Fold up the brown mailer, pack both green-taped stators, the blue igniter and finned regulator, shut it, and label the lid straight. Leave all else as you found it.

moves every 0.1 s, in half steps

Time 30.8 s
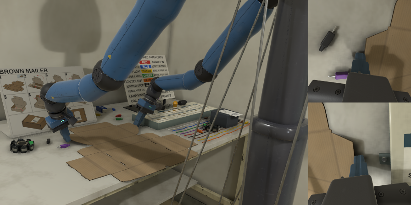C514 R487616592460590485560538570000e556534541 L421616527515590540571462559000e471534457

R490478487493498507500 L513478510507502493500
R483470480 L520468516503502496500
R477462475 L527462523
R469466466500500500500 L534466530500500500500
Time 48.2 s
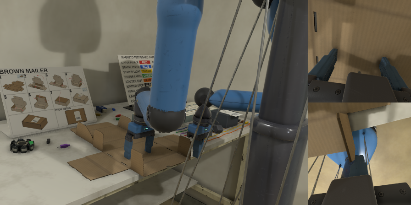C514 R551614507500600500572500570000e628543491 L495618508495600505572500570094e512551428

R485464508 L500528500
R484458514
R482462518
R477464525500500500500
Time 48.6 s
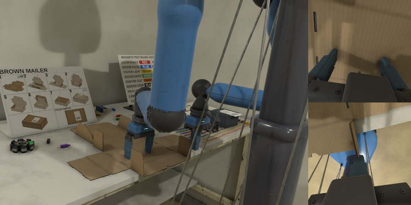C514 R548606509500600500572500570000e625544490 L495618508495600505572500570094e512551428

R472464530
R466468537
R461474543
R507512493500500500500 L497502504500500500500
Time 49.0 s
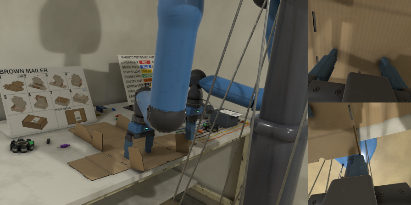C514 R542598515500600500572500570000e617547489 L495618508495600505572500570094e512551428

hold
hold
R500500500
hold
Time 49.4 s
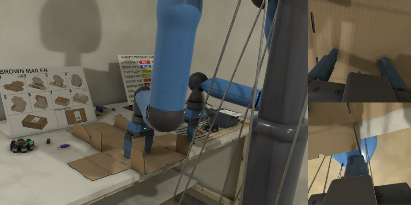C514 R545601512500600500572500570000e621546490 L494618509496600504572500570094e512552428

R507504495500498500500 L500502500500498500500
R519514490500492500500 L502502498500492502500
R521522487500490500500 L502504498502490502500
R511526495 L500508500
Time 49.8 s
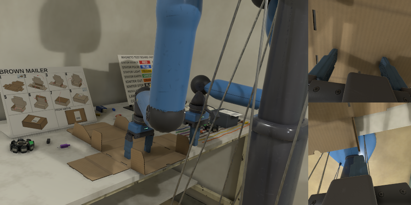C514 R548604510500600500568500573000e625544489 L494617509495600505569500573094e512551428

R504526501 L500510500
R499526504 L500514500
R496522502
R498510502 L500516498
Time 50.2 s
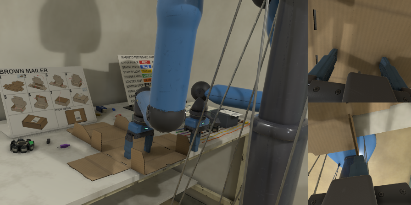C514 R548610510500600500568500573000e625544489 L494618509494600505568500573094e512551428

hold
hold
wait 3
R498500502
R496500502
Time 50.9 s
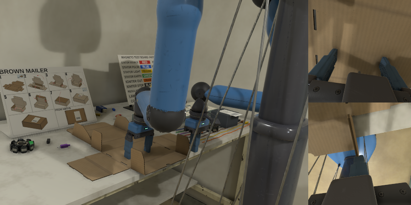C514 R548610510500600500568500573000e625544489 L494618509495600505568500573094e512551428

hold
hold
hold
R493488507 L500518498
R488474514 L500520498
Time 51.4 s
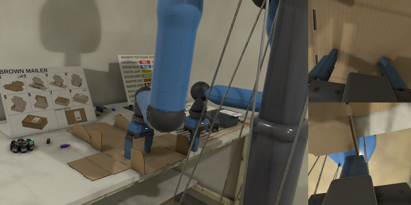C514 R547609511500600500568500573000e624544489 L494618509494600505568500573094e512551428

R484468518
R478468521
R473468526
R468472530
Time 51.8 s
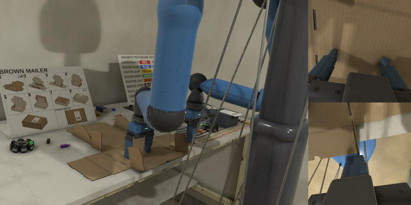C514 R544601515500600499568500573000e618546489 L494618509494600505568500573094e512551428

R462478535
R460484535 L499520496
R473492526
hold
